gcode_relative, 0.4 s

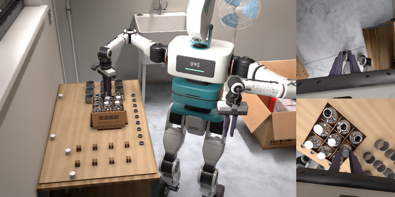R 176 -510 161, 0 0 -100, -50 -87 0, 25. L 363 239 206, 0 0 -100, 36 -93 0, 20. Base. Camera 1655 373 1145, -79 -33 -51, -39 92 0

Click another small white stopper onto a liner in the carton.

T1 G91 G1 X0.0 Y0.0 Z0.0 A0.0 B0.0 C0.0 S48.4
